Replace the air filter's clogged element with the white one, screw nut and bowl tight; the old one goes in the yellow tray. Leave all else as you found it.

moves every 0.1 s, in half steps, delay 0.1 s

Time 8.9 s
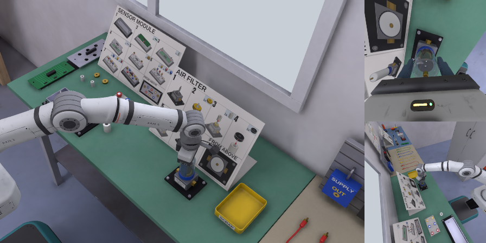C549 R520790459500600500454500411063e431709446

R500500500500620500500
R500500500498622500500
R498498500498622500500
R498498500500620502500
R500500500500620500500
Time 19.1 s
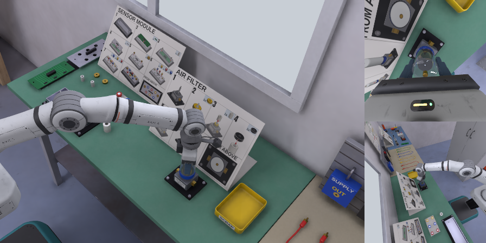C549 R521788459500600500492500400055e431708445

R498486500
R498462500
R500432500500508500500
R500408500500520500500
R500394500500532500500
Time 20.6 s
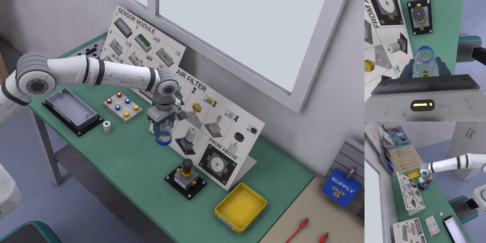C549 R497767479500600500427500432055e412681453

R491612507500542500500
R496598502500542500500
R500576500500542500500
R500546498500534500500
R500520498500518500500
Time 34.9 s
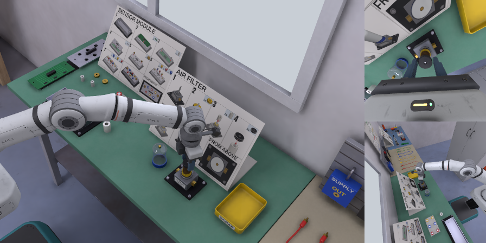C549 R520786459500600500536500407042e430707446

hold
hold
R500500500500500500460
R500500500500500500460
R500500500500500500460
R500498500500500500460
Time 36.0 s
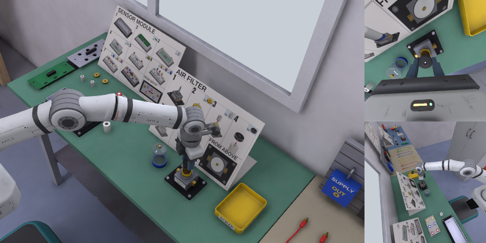C549 R520786459500600500546500411034e430707445

R500498500502382500500
R500498500502380500500
R500498500502378500500
R500498500502378500500
R500498500502380500500
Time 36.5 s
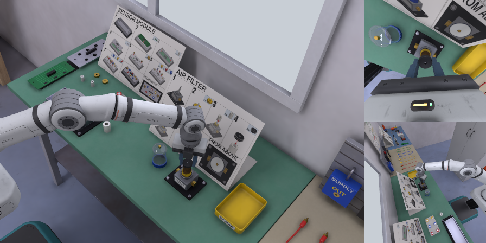C549 R520786459500600499600500493034e430707446

R500498500504380500500
R500498500504380500500
R500498500502378500500
R500498500502378500500
R500498500502380500500
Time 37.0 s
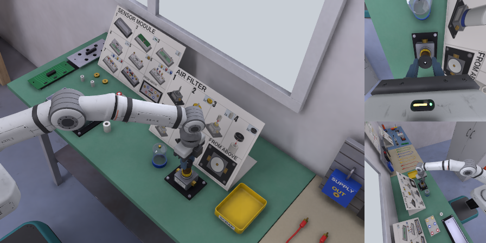C549 R520786459500600500557500582034e430707446

R500498500502380500500
R500498500502380500500
R500498500502378500500
R500498500502378500500
R500498500504378500500
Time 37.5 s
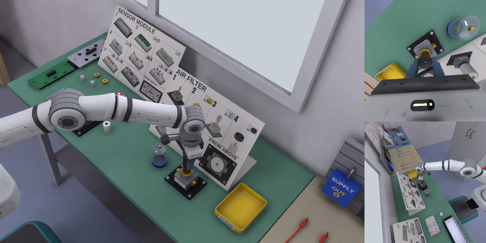C549 R520786459500600499458501591034e430707446

R500498500504380500500
R500498500504380500500
R500498500502380502500
R500498500502378502500
R500498500502378502500
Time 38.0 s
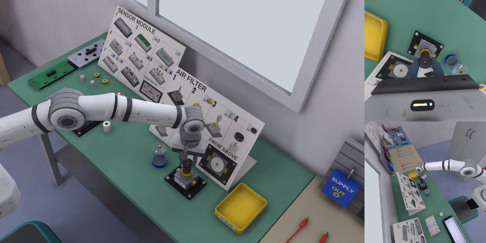C549 R520786459501600499400501509034e430707446

R500498500502380502500
R500498500502380502500
R500498500502380502500
R500498500502378502500
R500498500502378500500
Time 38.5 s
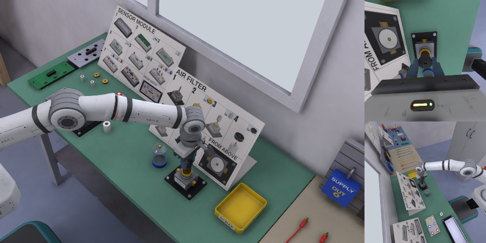C549 R520785459500600500441500419034e430707446

R500498500502404500500
R500498500502448500500
hold
hold
hold
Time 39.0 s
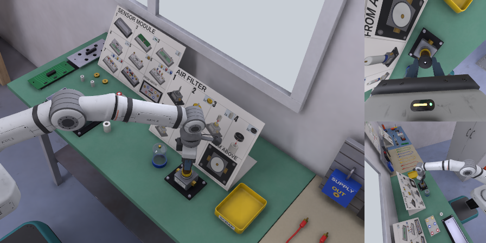C549 R520785459500600500492500400034e430707446

R500498500500502500510
R500498500500500500508
hold
hold
R498500500500526500500
R498500500500570500500
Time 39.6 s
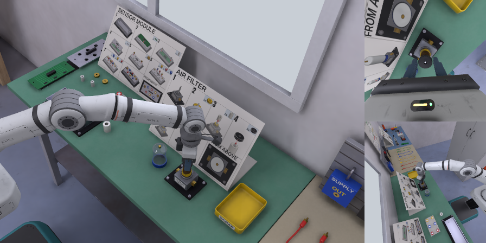C549 R520785459500600500492500400042e430707446

R500500500500606500500
R500500500500620500500
R500500500498620502500
R500498500498620502500
R500500500498620500500
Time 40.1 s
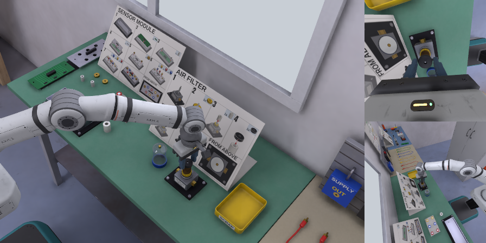C549 R520785459500600500416500446042e430707446

R500500500500622500500
R498498500500622500500
R500500500498620500500
R500500500498620500500
R500500500500620500500
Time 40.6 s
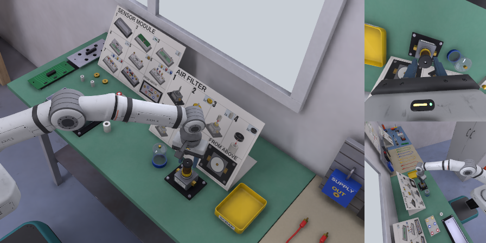C549 R520785459500600500411501545042e430707446

R498498498500622500500
R498500498500622502500
R500500500500620502500
R500500500498620502500
R500498500498620500500
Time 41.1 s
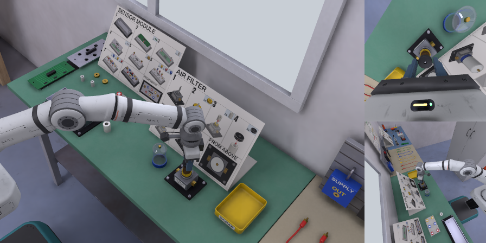C549 R520785459500600500494500600042e430707445

R500498500498622500500
R500500500500622500500
R500500500500620500500
R500500500500620500500
R500498500498620500500
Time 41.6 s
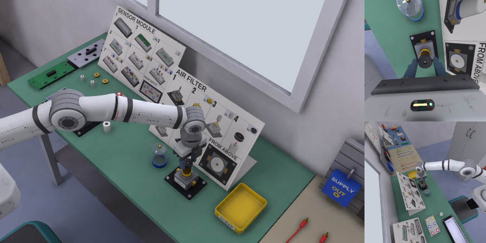C549 R520785459500600500583500556042e430707445

R500500500498622500500
R500500500498622500500
R498500500500620500500
R498500500500620500500
R500500500500620500500
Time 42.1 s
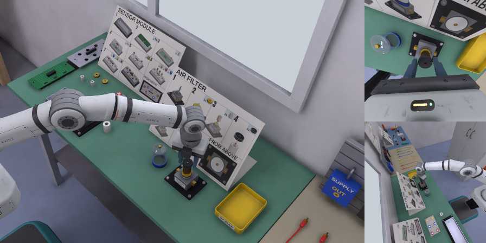C549 R520785459500600500590500457042e430707446

R500498500498622500500
R500498500498596500500
R500498500500552500500
R500500500
hold
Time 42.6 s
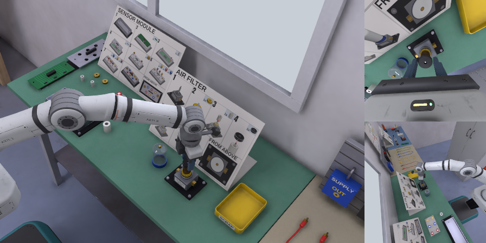C549 R520785459500600500536500407042e430707446

hold
R500498500500500500460
R500498500500500500460
R500500500500500500460
R500500500500500500460
hold
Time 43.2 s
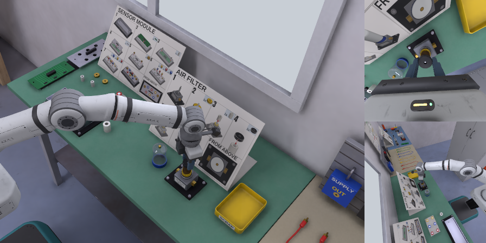C549 R520785459500600500536500407035e430707445

hold
R500500500500492500500
R500500500500454500500
R500500500500410500500
R500500500500384500500
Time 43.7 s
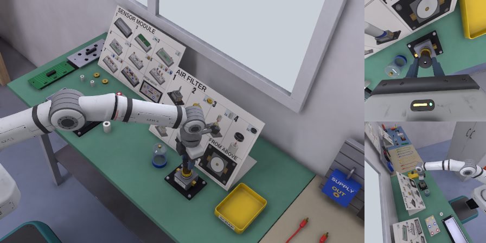C549 R520785459500600500553500416035e430707445

R500500500500380500500
R500500500502380500500
R500500500502380500500
R500500500502378500500
R500500500502378500500
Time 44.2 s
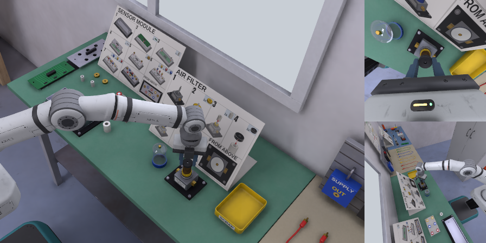C549 R520785459500600500600500503035e430707446

R500500500502380500500
R500500500502380500500
R500500500502380500500
R500500500502378500500
R500500500502378500500
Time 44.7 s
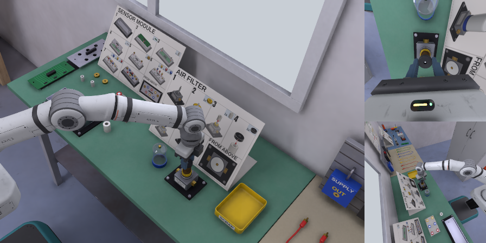C549 R520785459500600500548500588034e430707446

R500500500502378498500
R502500500502380498500
R502500500502380500500
R500500500502380500500
R500500500502378500500
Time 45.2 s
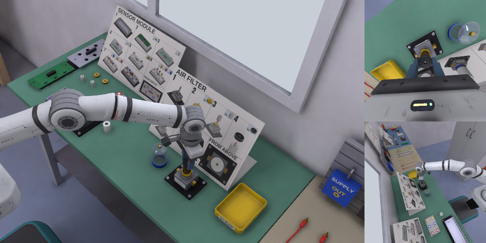C549 R520785459500600499449501586034e430707446

R500500500504378500500
R500500500502380500500
R500500500502380500500
R500500500502380500500
R500500500502378500500
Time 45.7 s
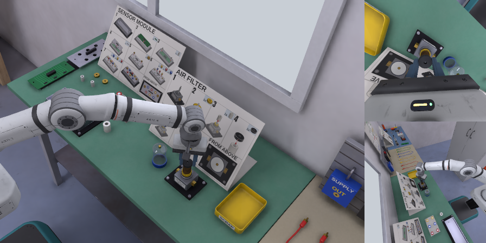C549 R520785459500600499400500499034e430707446

R500500500502378500500
R500500500502378500500
R500500500502380500500
R500500500502380500500
R500500500500388500500
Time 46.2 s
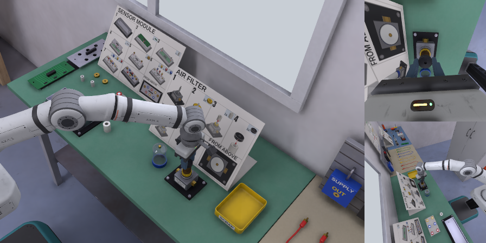C549 R520785459500600500450500413034e430707445

R500500500500424500500
hold
hold
hold
R500500500500500500510
R500500500500500500508
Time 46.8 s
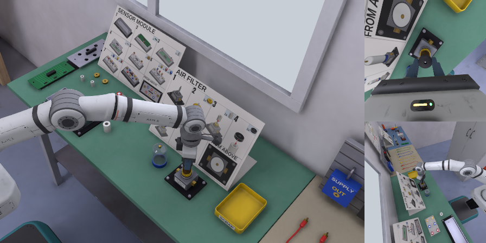C549 R520785459500600499492499400034e430707446

hold
hold
R500498500500524500500
R500498500500566500500
R500498500500600500500
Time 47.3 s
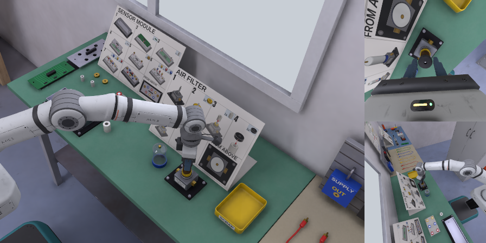C549 R520785459500600499487499401042e430707446

R498500500500614500500
R498500500498616500500
R500500500498616500500
R500500500498616500500
R500500500500616500500
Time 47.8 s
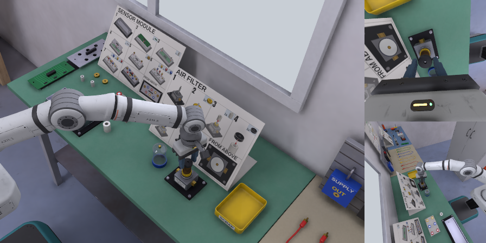C549 R520785459500600500413500451042e430707446

R500498500500616500500
R500498500500616500500
R500500500498616502500
R500500498498616502500
R500500500498616500500
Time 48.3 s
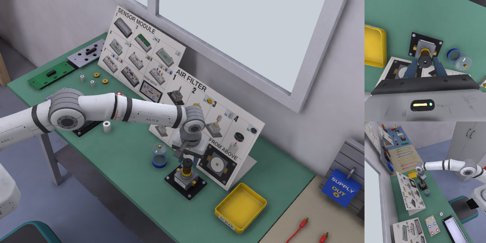C549 R520785459500600500412500547042e430707446

R498500500500616500500
R498498500500616500500
R500500498500616500500
R500500500498614500500
R500500500498614500500
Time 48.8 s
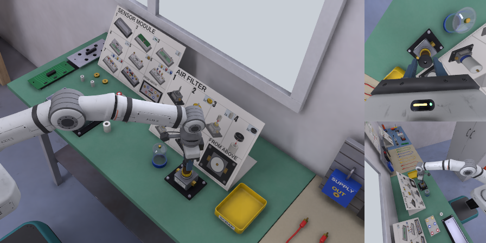C549 R520785459500600500492500600042e430707445

R500498500500616500500
R500500500500616500500
R500500500500616500500
R500500500500616500500
R500500500500616500500
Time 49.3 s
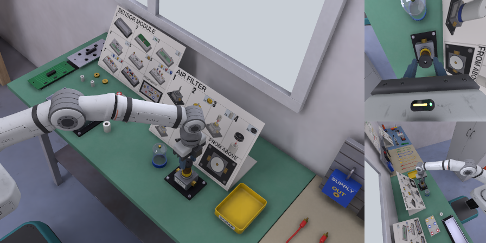C549 R520785459500600500579500561042e430707446

R500498500500616502500
R500498500498616502500
R500500500498616500500
R498500500498616500500
R498498500500616500500
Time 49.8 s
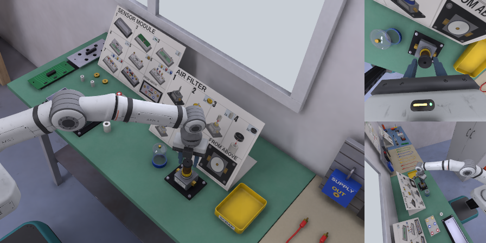C549 R520785459500600500594500467042e430707446

R500500500500592500500
R500500500500548500500
R500500500500514500500
hold
hold
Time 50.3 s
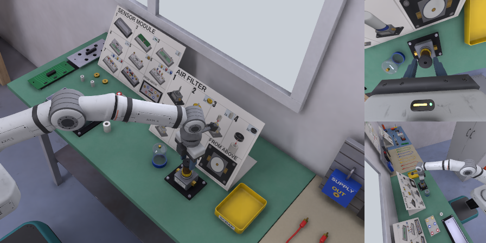C549 R520785459500600500558500418042e430707445

R500498500500500500460
R500498500498500500460
R500500500500500500460
R500500500500500500463
hold
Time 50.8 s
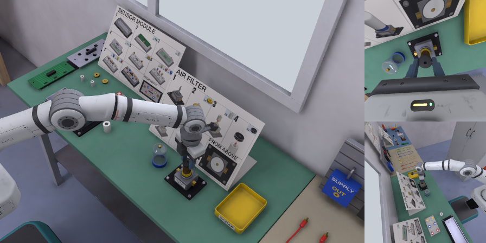C549 R520785459500600500557500418035e430707446

hold
R500500500500492500500
R500500500500458500500
R500500500500420500500
R500498500502396500500
R500498500502390500500
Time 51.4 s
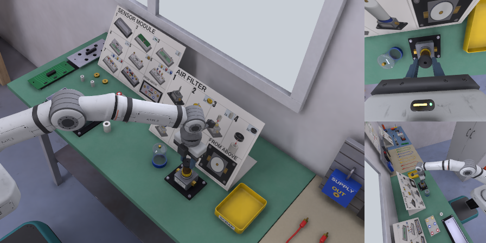C549 R520785459500600500577500436035e430707446

R500496498502390500500
R500496498502390500500
R500496498502392500500
R500494498502392500500
R500494498502390498500
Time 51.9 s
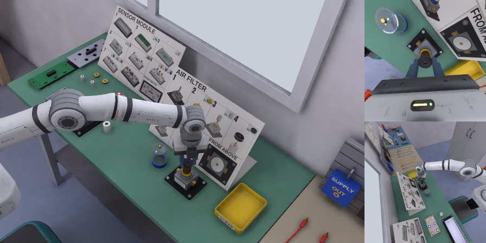C549 R520785459500600500597500525035e430707446

R500494498502398498500
R500498500500432500500
hold
hold
hold
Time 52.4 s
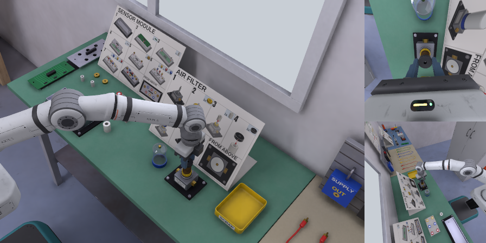C549 R520784459500600500560500580035e430707446

R500478498
R501460492
R499464468500512498500
R498488438500524500500
R498512409500534500500
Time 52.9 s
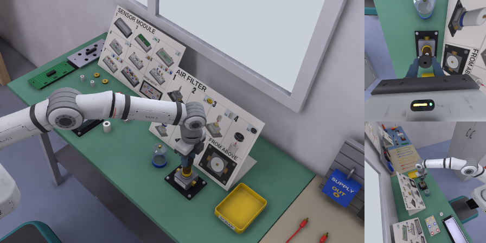C549 R520779455500600500564500577035e429705444

R500528398500538500500
R498544397500542500500
R499560407500542500500
R498582432498542500500
R500598456498542500500
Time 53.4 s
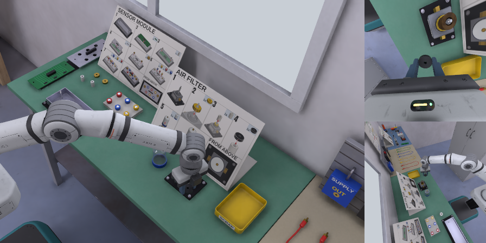C549 R520789432500600500586500551035e430705433

R500600480498542500500
R501592492500542500500
R500570500500542500500
R500548502500538500500
R500530502500526500500
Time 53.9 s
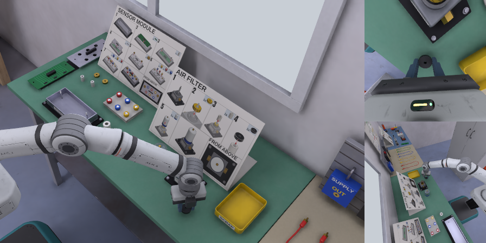C549 R520810428500600500599500517035e434715430

R500522500500512498500
R500512500
hold
hold
hold
R500502500500500502525
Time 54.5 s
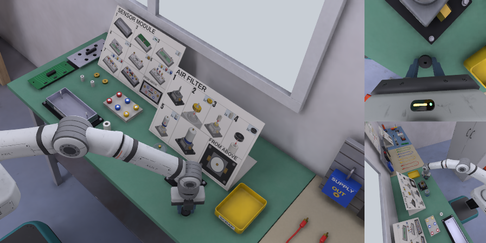C549 R520814428501600500600499508035e435717430

hold
hold
hold
hold
hold
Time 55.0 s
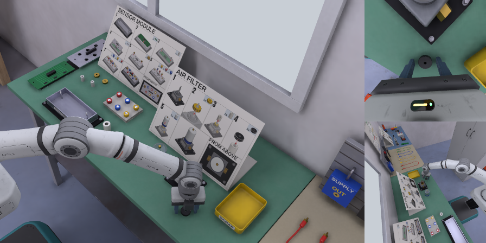C549 R520814428500600500600500508060e435718430

R500488500
R500468500
R500452502506506499500
R500450504514516499500
R499456506522524500500
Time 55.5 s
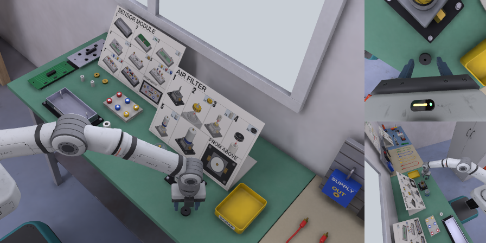C549 R520808428500600503600500506060e434715429

R501456510526528500500
R499456514528528499500
R497456516528528497500
R496458520527528494500
R496460524527530492500
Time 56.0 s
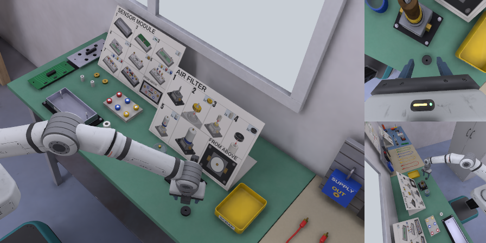C549 R520797431504597524598500482060e431708425

R495464530527528492500
R493466533527528492500
R492470537525528490500
R492472537525528488500
R490476539523528486500
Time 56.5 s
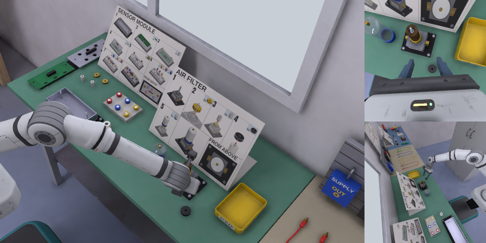C549 R518789439520588542591500458060e425696423

R490478539523528486500
R490480539523528486500
R492480539524528484500
R494482540522530482500
R496486542520530482500
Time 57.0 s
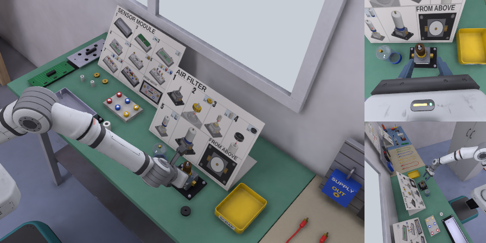C549 R516784449542575551578500437060e418685425

R502494538520528482500
R511504531518526482500
R522514526513520485500
R526526525507512491500
R530534523503506494500
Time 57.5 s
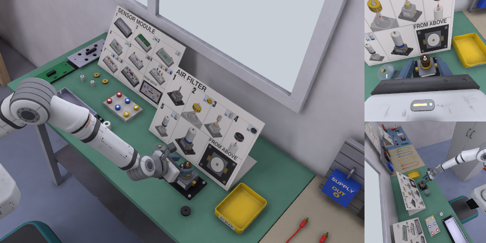C549 R518785457562561550563500422060e415682429

R528534521
R521526514
hold
R502502502
hold
